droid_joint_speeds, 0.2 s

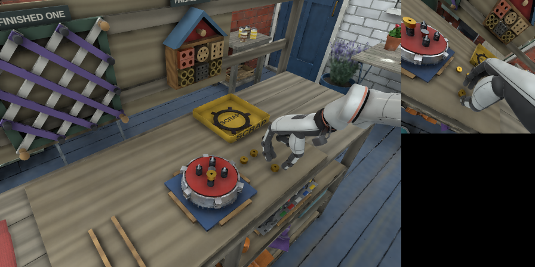R joints 31 -9 128 24 40 -66, 501 -163 68, 0 1 -100, 100 1 0, 31, tips 21 40 177, 33 93 178, 9 93 178, -14 57 94, -31 55 84. Torso joints 403. Base. Camera 238 390 614, 59 -51 -63, -63 -77 3

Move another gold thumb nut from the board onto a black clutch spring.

[0.00, 0.00, 0.01, 0.02, -0.01, -0.02, 0.77, 0.000, 0.000, 0.000, 0.000, 0.000, 0.000, 0.000, 0.000, 0.000, 0.000, 0.000, 0.000, 0.000, 0.000, 0.000, 0.000, 0.000, 0.000, 0.00]
